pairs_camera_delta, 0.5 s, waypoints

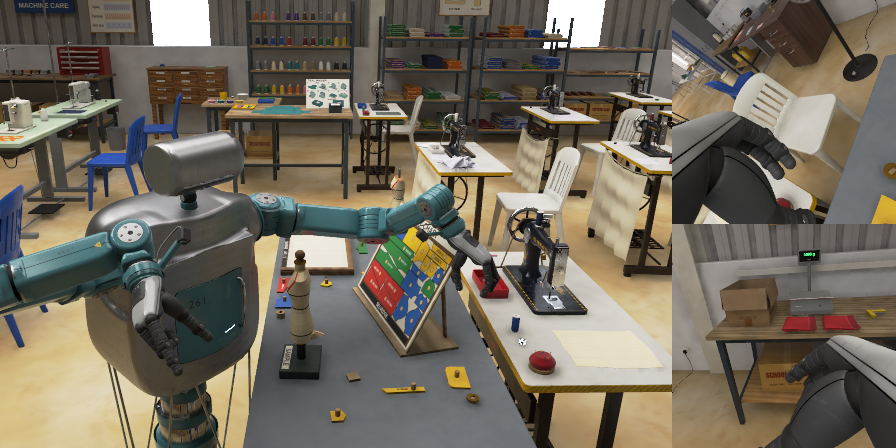R -226 198 931, 68 73 7, -22 29 -93, 63, tips 15 -6 125, 15 100 126, 6 44 74. L 321 151 1406, 2 92 39, -89 -16 42, 42, tips 15 -18 125, 24 -75 126, 6 -75 125. Base. Camera 854, 1 -94 -33

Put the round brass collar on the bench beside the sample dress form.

R: position x=+0 y=+0 z=+0 grip=+1 thumb thumb_x=+0 thumb_y=+0 thumb_z=+0 index index_x=+0 index_y=+0 index_z=+0 middle middle_x=+0 middle_y=+0 middle_z=-1 | L: position x=+5 y=+200 z=-4 rotation rx=-3.4 ry=-26.9 rz=-8.8 grip=-1 thumb thumb_x=+0 thumb_y=+0 thumb_z=+0 index index_x=+0 index_y=+1 index_z=+0 middle middle_x=+0 middle_y=+0 middle_z=+0 | base forward=+0 left=+0 turn_left=+0.0
